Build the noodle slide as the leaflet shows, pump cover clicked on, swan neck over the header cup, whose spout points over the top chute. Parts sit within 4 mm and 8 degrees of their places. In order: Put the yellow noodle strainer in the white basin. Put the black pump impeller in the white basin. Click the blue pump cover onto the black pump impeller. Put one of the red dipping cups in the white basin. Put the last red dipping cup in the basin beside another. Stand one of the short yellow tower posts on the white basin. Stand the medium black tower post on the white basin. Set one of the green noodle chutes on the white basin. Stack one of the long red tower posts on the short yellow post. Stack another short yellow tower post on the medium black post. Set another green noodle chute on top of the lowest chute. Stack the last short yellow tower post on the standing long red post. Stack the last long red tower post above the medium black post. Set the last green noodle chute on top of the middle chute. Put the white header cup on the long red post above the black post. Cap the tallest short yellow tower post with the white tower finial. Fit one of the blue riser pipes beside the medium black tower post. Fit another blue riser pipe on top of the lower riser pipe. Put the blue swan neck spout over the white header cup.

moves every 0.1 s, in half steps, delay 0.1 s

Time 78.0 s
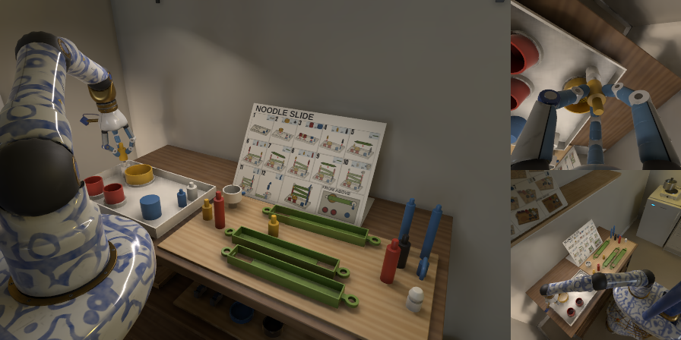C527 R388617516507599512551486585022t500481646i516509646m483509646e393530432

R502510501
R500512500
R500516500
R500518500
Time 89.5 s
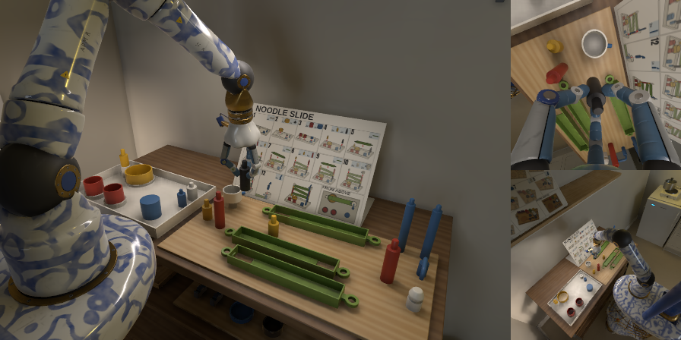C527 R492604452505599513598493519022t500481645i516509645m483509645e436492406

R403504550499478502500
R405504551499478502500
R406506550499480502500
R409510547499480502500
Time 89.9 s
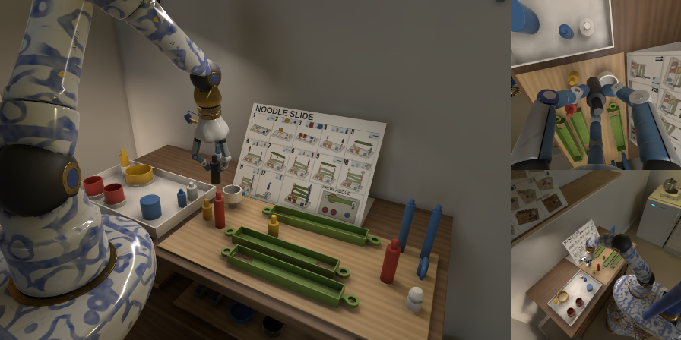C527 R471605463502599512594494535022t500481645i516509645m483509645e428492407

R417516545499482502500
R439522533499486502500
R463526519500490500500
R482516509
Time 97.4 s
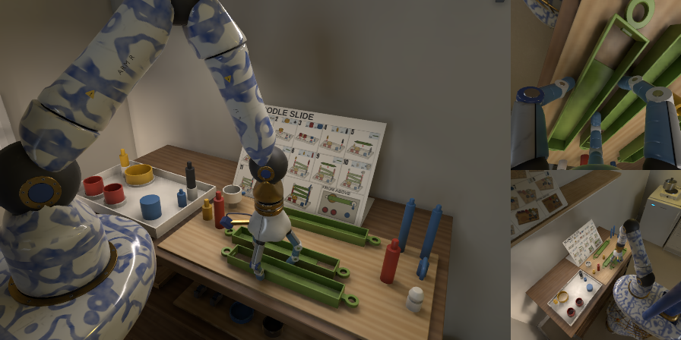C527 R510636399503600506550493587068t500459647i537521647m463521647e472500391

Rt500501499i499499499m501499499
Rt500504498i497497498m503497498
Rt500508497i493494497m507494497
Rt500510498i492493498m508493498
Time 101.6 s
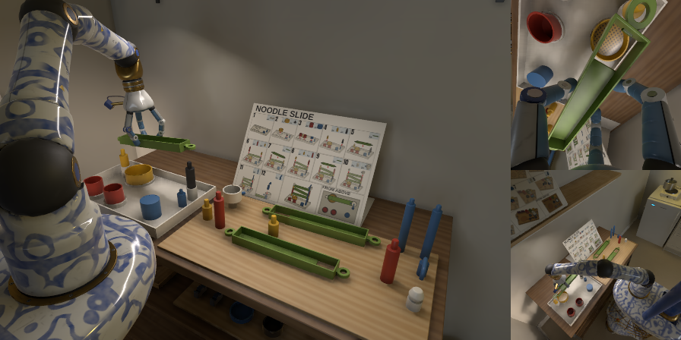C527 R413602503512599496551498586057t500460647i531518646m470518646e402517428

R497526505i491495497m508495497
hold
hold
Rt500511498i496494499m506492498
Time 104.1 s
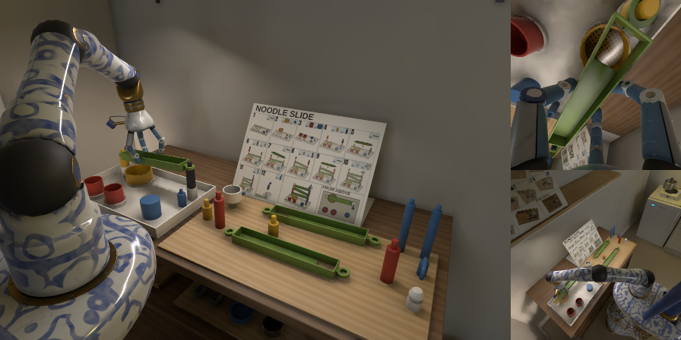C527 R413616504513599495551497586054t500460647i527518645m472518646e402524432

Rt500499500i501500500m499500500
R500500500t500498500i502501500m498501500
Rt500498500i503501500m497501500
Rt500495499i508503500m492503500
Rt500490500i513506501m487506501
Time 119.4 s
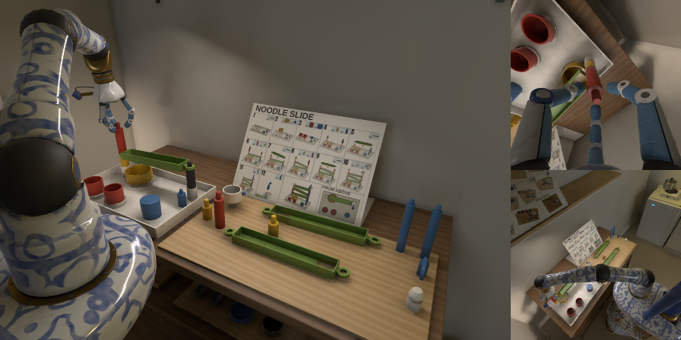C527 R389591516504599514527486595039t500472646i524514647m476514646e400518428

R547460464497502501500
R572480441496502500500
R583496429495502502500
R586504428495502502500e532440452
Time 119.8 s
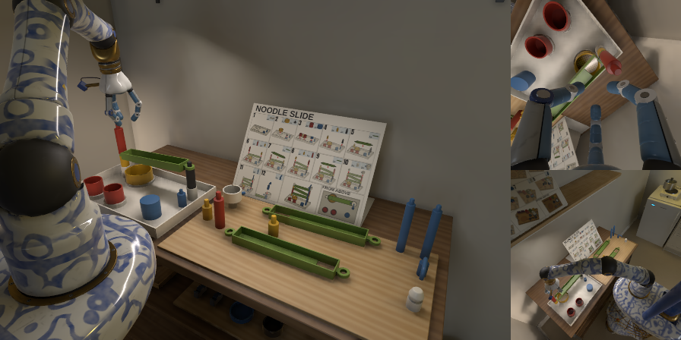C527 R400586507504599512528487595039t500472646i524514647m476514646e404508422

R587508431495502502500e531450455
R588508429495502502500
R589508427493504501500
R588508429
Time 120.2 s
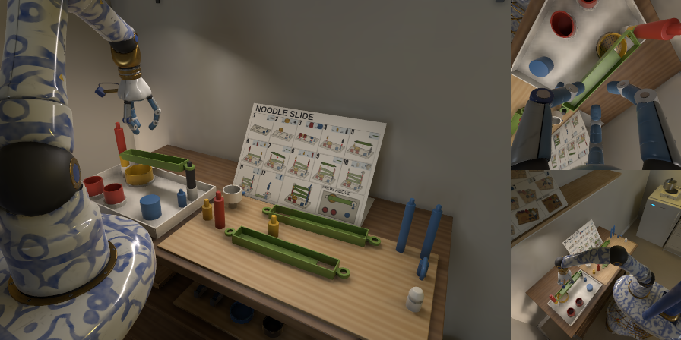C527 R421588489502600509531491595039t500472646i524514647m476514646e414493409

R587510431494502499500
R588510429493502501500
R588508429495502502500
R588508429495504502500
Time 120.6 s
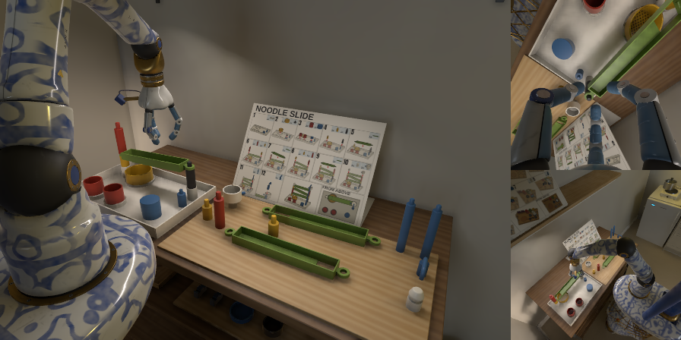C527 R437590476501600506532494595039t500472646i524514647m476514646e420489403

R587510431
R585516434494502499500
R578528437493502501500
R571542443
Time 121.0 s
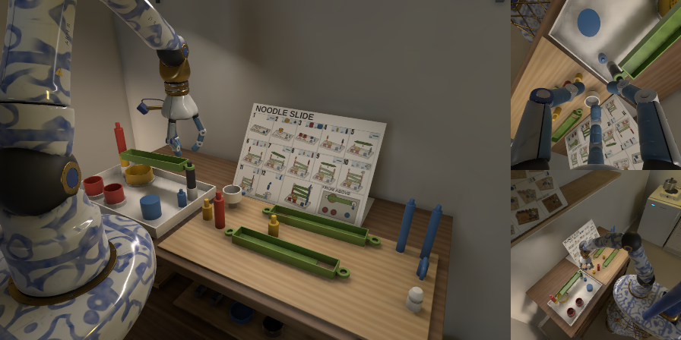C527 R457594459500600502534498594039t500472646i524514647m476514646e428486397

R557560453497502501500
R541574465497502501500
R525582479
R515580490
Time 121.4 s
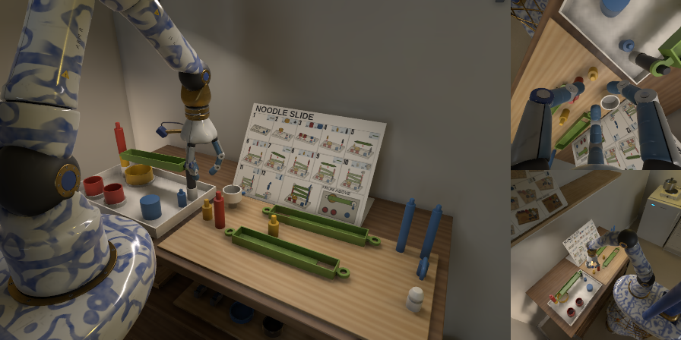C527 R467609451499600500535500594039t500472646i524514647m476514646e435490402

R506568494
R501552498e504524531
R498528499e497514519
Re497504505
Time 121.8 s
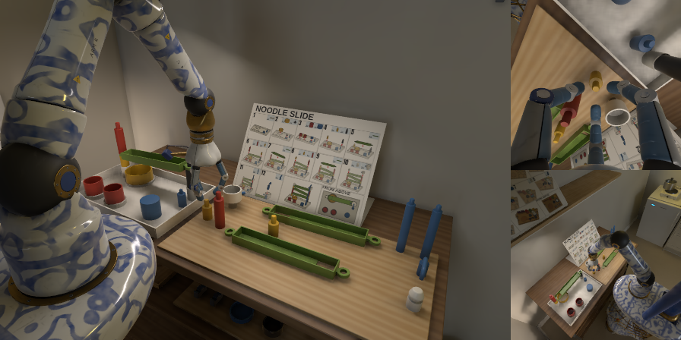C527 R467621450499600500535500594039t500472646i524514647m476514646e437495409

hold
hold
R504516502
R505532503
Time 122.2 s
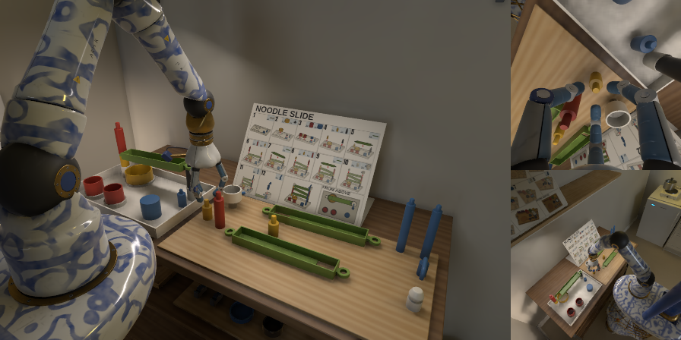C527 R467622450500600500535500594039t500472646i524514647m476514646e437496410

R504540502
R502540501
R500536500
R500526500
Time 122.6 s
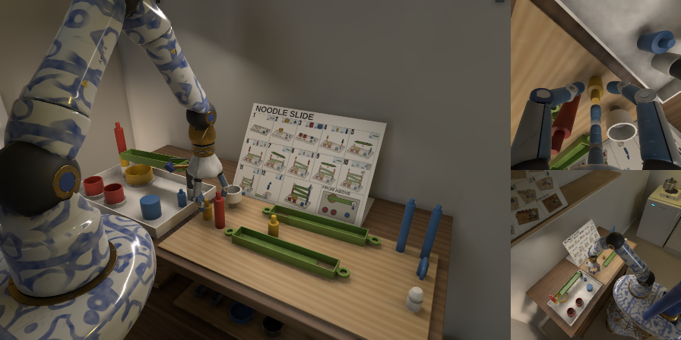C527 R468630451499600500535500594039t500472646i524514647m476514646e439499414

R501512498
R501504498
hold
Rt500502501i497498500m502499501
Rt500507501i492496500m507496501
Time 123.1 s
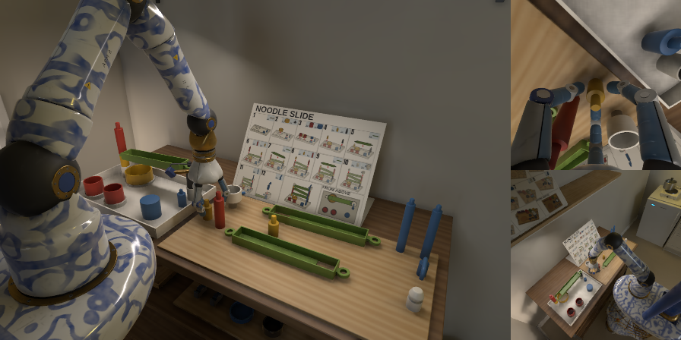C527 R468632451499600500535500594039t500472646i524513647m476514646e441501416

Rt500511500i489494499m510494500
Rt500503499i496498499m503498499
Rt500507497i491495496m509495496
Rt500512494i485491491m515492491
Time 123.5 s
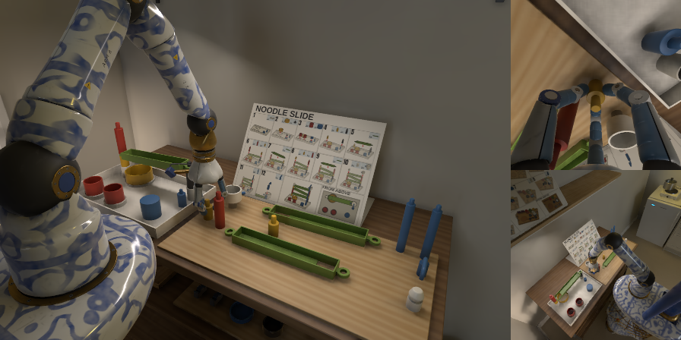C527 R468632451499600500535500594025t500479647i517510647m482510647e441501416

Rt500515494i482489490m518490490
Rt500514494
Ri482489490
Rm518490490
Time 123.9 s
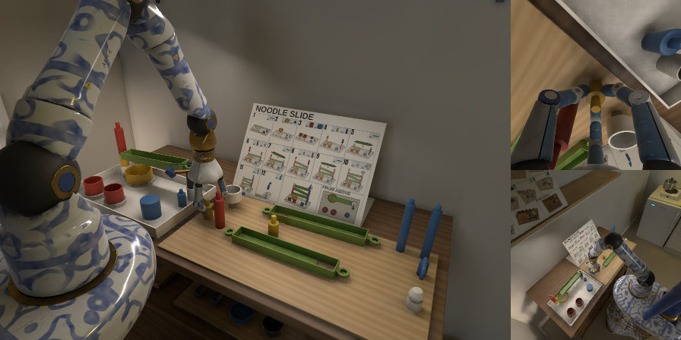C527 R468632451499600500535500594022t500481646i516509646m483509646e441501416

Rt500514493i481489489
R500496500t500515493m519490490
R500482500
R499464502
R495446504
R492436511498500499500
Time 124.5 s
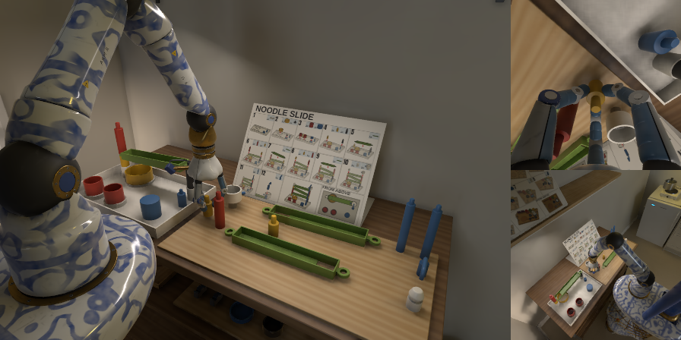C527 R468628451500600500535500594022t500481646i516509646m483509646e439499414

R481428528
R469424545
R465424554
R463428557499502502500
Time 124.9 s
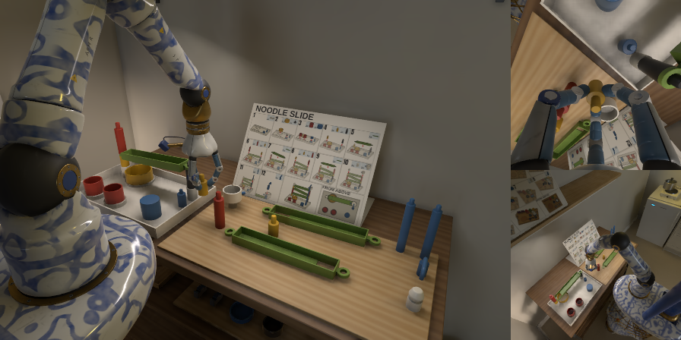C527 R464613457500600500534500594022t500481646i516509646m483509646e433493408

R459432560
R460442558
R469468545
R480492530
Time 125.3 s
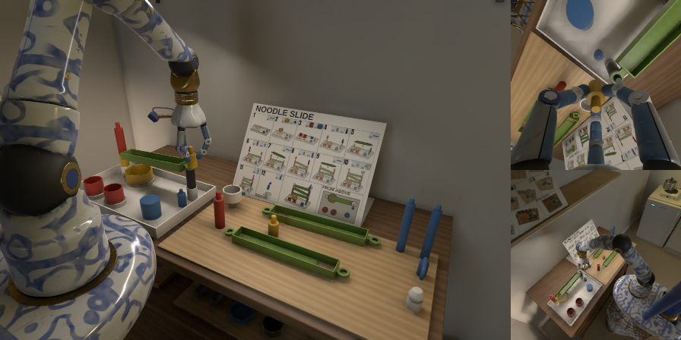C527 R455598470500600500535500594022t500481646i516509646m483509646e427492408

R489502517
hold
Ri480488488
hold
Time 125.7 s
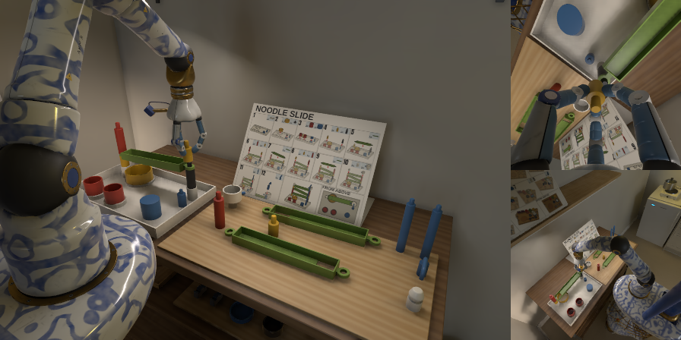C527 R453598473499600499535501594022t500481646i516509646m483509646e426493409

R502500501
R502500510502500501500
R499500520
R499502520
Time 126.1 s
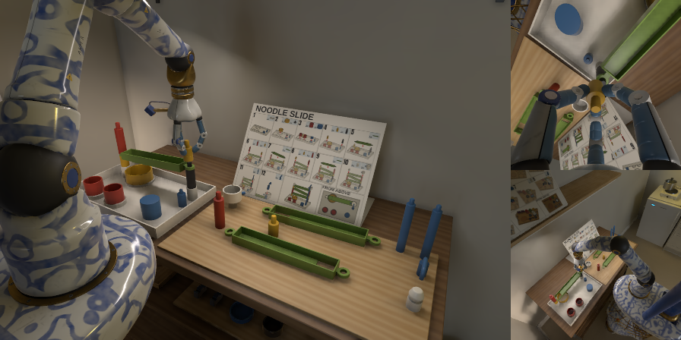C527 R453598475499600500535500594022t500481646i516509646m483509646e427493409

R501506516
R502508510502500501500
R500508504
R500510500
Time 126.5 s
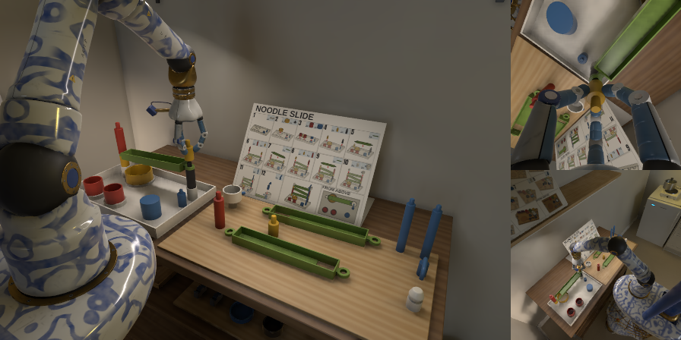C527 R453599478499600501535500594022t500481646i516509646m483509646e427496412

R500512500
R500516500
R500518500
R500512500
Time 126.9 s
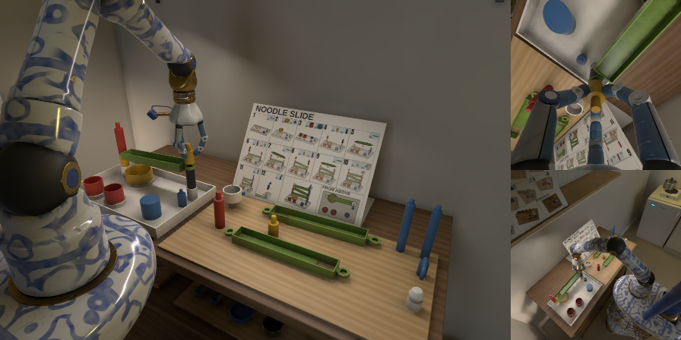C527 R453602478499600501535500594022t500481646i516509646m483509646e427496413

hold
hold
hold
R500506500
R501510498t500511495i485490492m514492493
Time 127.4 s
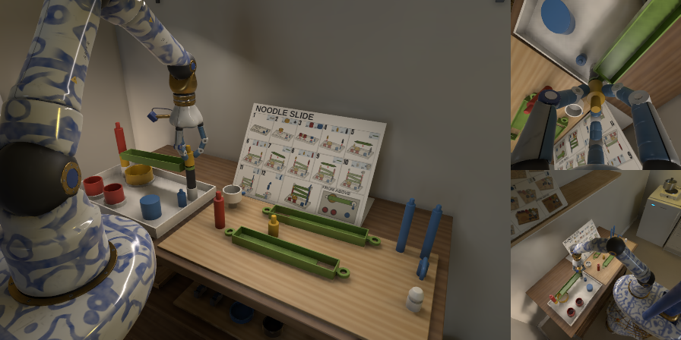C527 R453603478499600501535500594022t500481646i516509646m483509646e428497414

Rt500504499i495497498m505497498
Rt500499500i500501500m499500500
R500502500t500499500i501501500m499501500
Rt500498500i501501500m499501500
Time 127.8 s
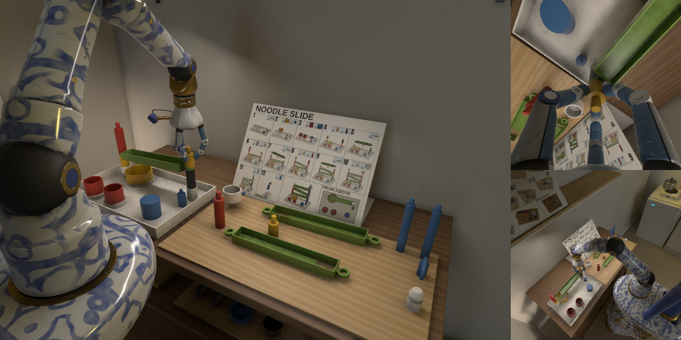C527 R453604478499600501535500594025t500479646i517510647m482510646e428497414

Rt500498500i502501500m498501500
Rt500494500i505503500m495503500
Ri505503500
hold
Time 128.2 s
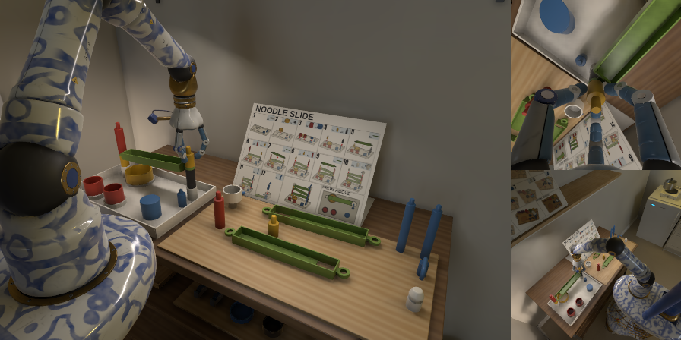C527 R453605478499600501535500594033t500475646i521512647m479512646e428497414

R500496500i502501500m498501500
R500480500
R500462500
R502448496
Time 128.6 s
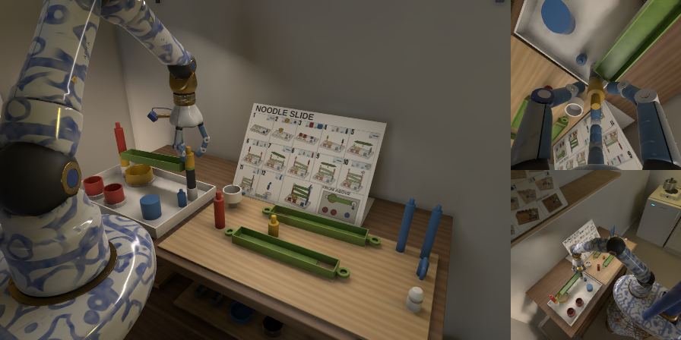C527 R453601478499600501535500594038t500473646i523514647m476514646e427496412

R510444490
R534456466500502500500
R560474443498504499500t500497500i503501500m497502500
R572492428498506499500t500491500i508504500m493505500
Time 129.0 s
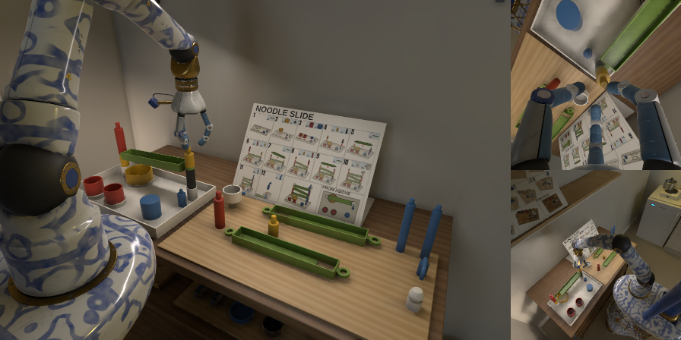C527 R460591471499600501537499593040t500472646i524514647m476514646e429491405

R574502424500506500500t500486500i512507500m488507500
R576508425500506500500t500484500i514509500m486508500
R576508425498506499500t500486500i513508500m487507500
R574510424498506499500m491505500
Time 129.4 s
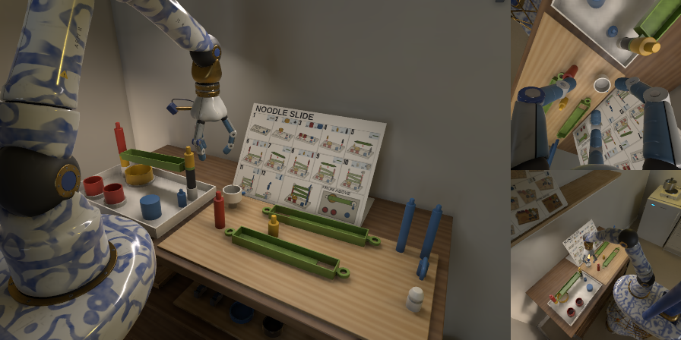C527 R476593454499600501541499591074t500454647i539523647m461522647e435487398

R574508424498506499500
R577508423498506499500e523498487
R576510425498506499500
R573514426498506499500
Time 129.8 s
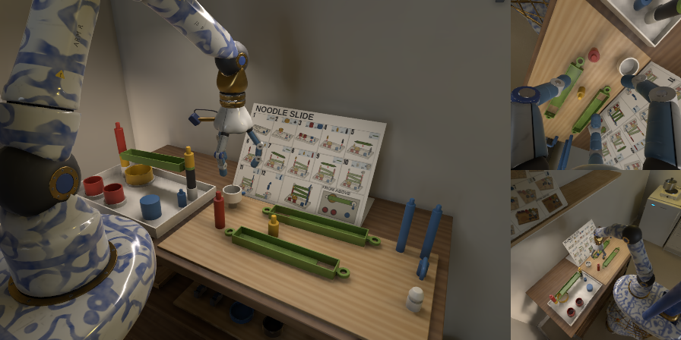C527 R490594440499600501544500590084t500450646i543525647m457525647e439486395

R572520428498506499500
R567532434
R558546442501504498500
R544562455501504498500
